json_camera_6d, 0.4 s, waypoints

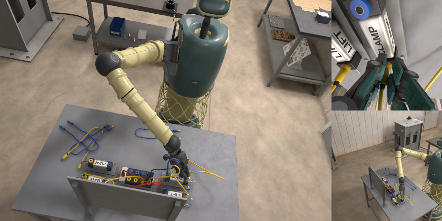R 100 345 1290, 30 79 53, 61 -58 53, 13. Base. Camera 1299, 11 -60 -79
{"arm": {"position": [0.100, 0.345, 1.290], "rotation": [-0.730, -0.162, 0.664, 0.614, -0.585, 0.531], "gripper": 0.013}, "base": [0.000, 0.000, 0.000]}

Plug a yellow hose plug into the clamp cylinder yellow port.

{"arm": {"position": [0.099, 0.352, 1.300], "rotation": [-0.732, -0.173, 0.659, 0.614, -0.587, 0.528], "gripper": 0.007}, "base": [0.000, 0.000, 0.000]}
